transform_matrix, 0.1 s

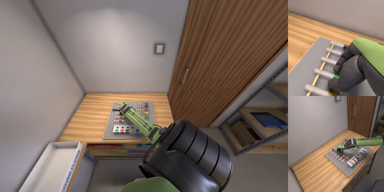R 597 -338 47, 30 22 -93, 63 -78 2, 10, tips 15 28 125, 15 64 125, 6 44 74, -10 40 66. Base. Head -51 44. Camera 102 -64 759, 45 -56 -69, -78 -63 0
matrix: 0.716 0.628 0.304 0.597 0.588 -0.778 0.222 -0.338 0.376 0.020 -0.926 0.047; gripper: 0.010; thumb: 0.015 0.028 0.125; index: 0.015 0.064 0.125; middle: 0.006 0.044 0.074; ring: -0.010 0.040 0.066
base: 0.000 0.000 0.000
head: -0.888 0.768

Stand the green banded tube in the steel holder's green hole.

matrix: 0.716 0.630 0.301 0.598 0.588 -0.777 0.226 -0.337 0.376 0.015 -0.927 0.040; gripper: 0.011; index: 0.014 0.065 0.125; ring: -0.010 0.040 0.065
